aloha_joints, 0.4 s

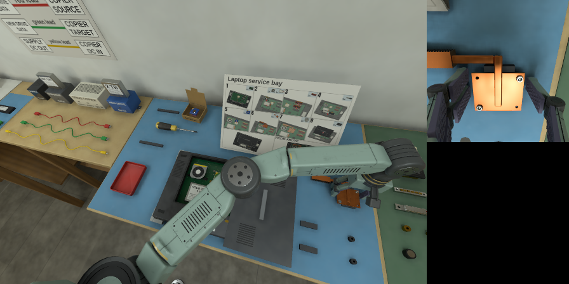R joints 26 100 93 50 80 94 104, 650 -528 881, 0 0 -100, 0 -100 0, 76. Torso joints 618. Base. Camera 342 -226 1562, 50 25 -83, 28 -95 -12
[0.455, 1.743, 1.625, 0.871, 1.403, 1.637, 1.811, 0.64, 0.618, 0.000, 0.000, 0.000]

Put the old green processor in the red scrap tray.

[0.458, 1.751, 1.622, 0.863, 1.400, 1.646, 1.815, 0.63, 0.618, 0.000, 0.000, 0.000]
